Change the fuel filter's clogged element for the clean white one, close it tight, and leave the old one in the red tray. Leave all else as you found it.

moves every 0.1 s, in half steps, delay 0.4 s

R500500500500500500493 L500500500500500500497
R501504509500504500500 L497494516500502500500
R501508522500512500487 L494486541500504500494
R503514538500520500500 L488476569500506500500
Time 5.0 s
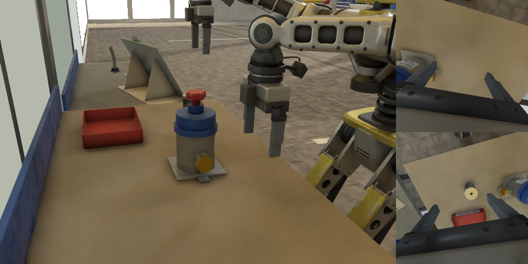C522 R507541517500600500527500404110e547498576 L537571410500600500528500404110e601513377

R502520551500526500487 L484470589500508500494
R505522556500530500500 L482466599500510500500
R504522558500530500493 L482464601500510500494
R503518549500526500500 L482464601500510500500e450472562
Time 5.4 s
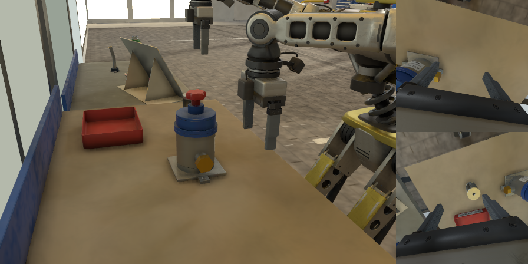C522 R507542520500600500521500402090e548498578 L536568416500600500526500403101e599513378

R502514536500520500500 L482466601500510500495
R502508520500512500500 L482466601500510500500
R501504509 L482466601502510501494
L482466599502510501500
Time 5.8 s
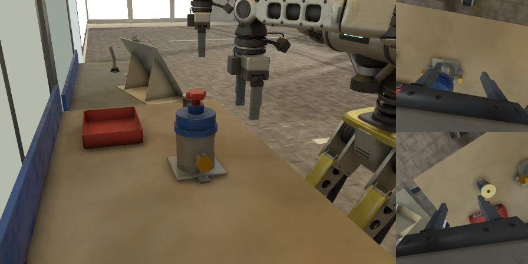C522 R508547532500600500500500400070e552502587 L532561437500600500518500402089e588509388

L482466599500510500497
L485470587500508500500
L489478567500506500500
L493486538502504501500
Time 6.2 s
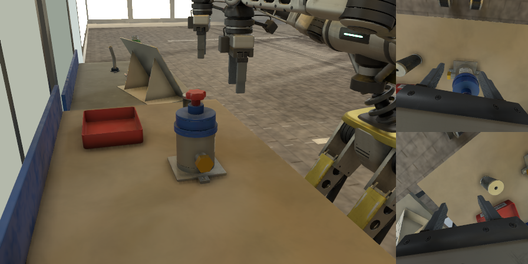C522 R508549536500600500492500400070e554504591 L528552462500600500510500401078e575503408

L496494516
L499500502
hold
hold
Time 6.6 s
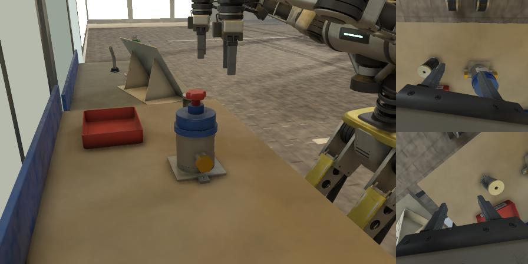C522 R508549536500600500492500400070e554504591 L525547477501600500505500400075e571501422

L500500500
B502500502
B511500511
B525501526
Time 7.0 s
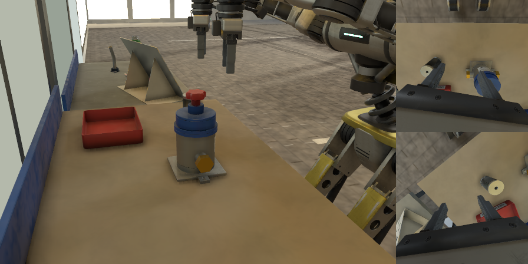C522 R508549536500600500492500400070e554504591 L525547477500600501505500400075e571501422

R495502496 L495504496500500500500 B540501540
B549502549
B551502551
R501500498 B544502545
B531501532
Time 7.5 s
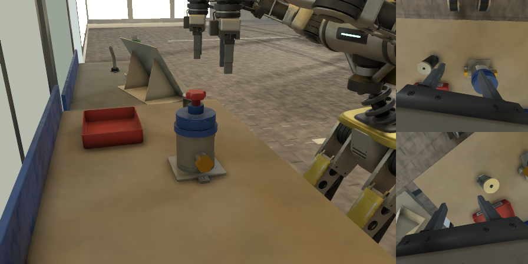C522 R503548530499600500496500400070e546504587 L521547472500600500509500400075e569501419

B515501515
R504498508 L504496505
R503498507
hold
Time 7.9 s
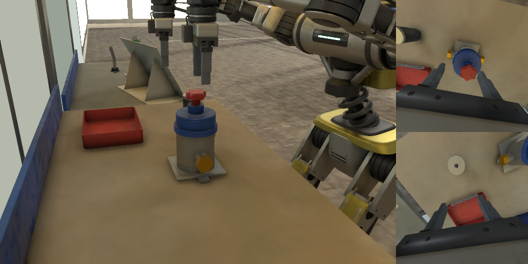C522 R477549500500600500512500401070e509503561 L504548445500600501524501403075e561501400

hold
hold
hold
L500500500500544500500
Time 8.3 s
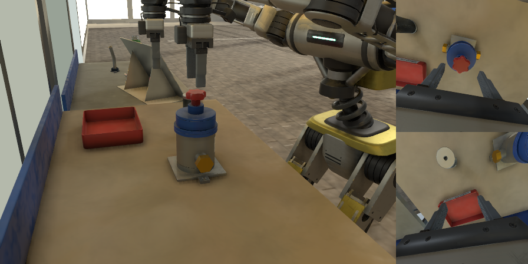C522 R475549498500600500513500401070e509504561 L504547444500600500526500403075e560501399

L500502500500584500497
L499510502500568500500
L499520502500538500495
L501530503500528500500
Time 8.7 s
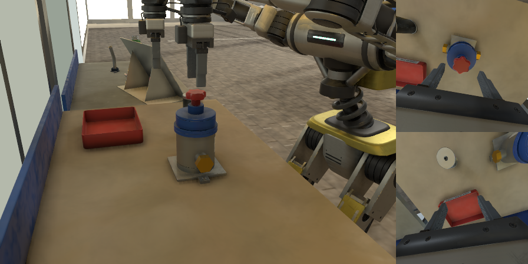C522 R475549498500600500513500401070e509504561 L504547443500600500522500402075e560501399

L501536503500528500497
L500534500500526500500
L500528500500522500500
L500522500500512500500
